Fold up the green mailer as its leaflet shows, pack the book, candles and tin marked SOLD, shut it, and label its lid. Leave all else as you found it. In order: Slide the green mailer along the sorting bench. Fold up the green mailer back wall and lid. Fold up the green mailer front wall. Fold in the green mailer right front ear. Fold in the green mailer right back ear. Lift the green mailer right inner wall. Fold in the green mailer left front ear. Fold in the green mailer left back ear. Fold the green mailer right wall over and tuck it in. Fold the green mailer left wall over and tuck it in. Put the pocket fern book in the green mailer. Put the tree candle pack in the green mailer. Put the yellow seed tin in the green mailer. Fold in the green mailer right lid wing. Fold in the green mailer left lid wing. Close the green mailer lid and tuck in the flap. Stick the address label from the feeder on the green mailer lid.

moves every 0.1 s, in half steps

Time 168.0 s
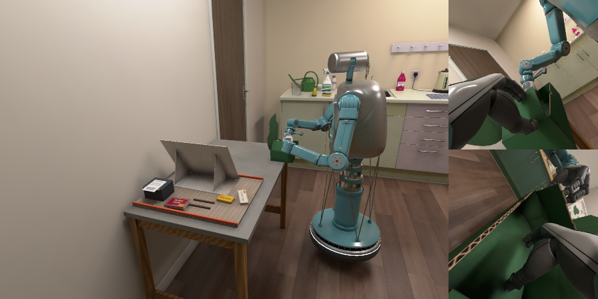C521 R593692703471595512458498409087t513496625i520601625m504595626e679656746 L596668667511576564491565425055t515488624i521417625m504419625e640657576

Rt503505501i501494501m500502500 L503514514465500514500
Rt503503501i501495501m500503500 L502522512465500514500i500502500
Ri501496501 L501530511466500514500
Rt503502500m500502500 L501534511469502514500i500503501
L499536510471506513500
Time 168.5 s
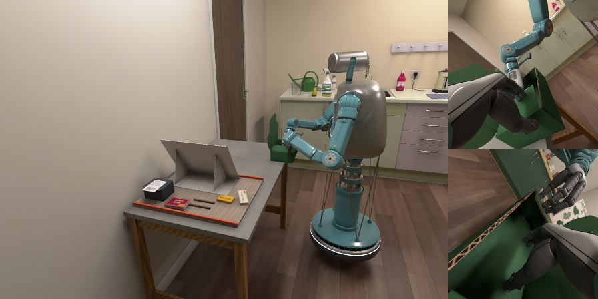C521 R593692702471595512458498409088t512496625i520601625m504597626e679656746 L597675669500593538484537409055t515488624i521417625m504418625e632654575

Rt503503501 L497532511469508514500i500503500
Rt503502501 L498530513466508516500
L499530514464504517500i501501500
Rt504500500i502496501 L499532510465502514500
Rt503500500 L498518505477500508500
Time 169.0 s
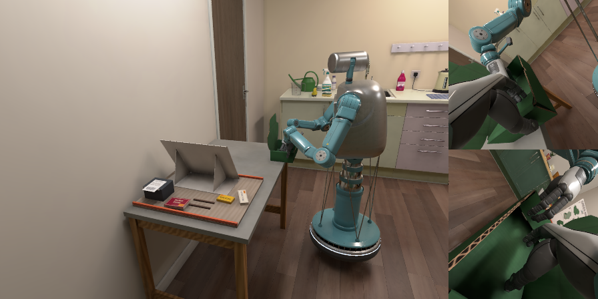C521 R593692702471595512458498409089t512496625i520601625m504598626e679656746 L596682671488599507476504403054t515488624i521420626m504418625e624653583

Rt503502500i501496501 L499508503
hold
Rt503502501 L498502501i500499500
Rt503501501i501497501 Lt500497500i500501500m500503500
Lt500495500m500505500
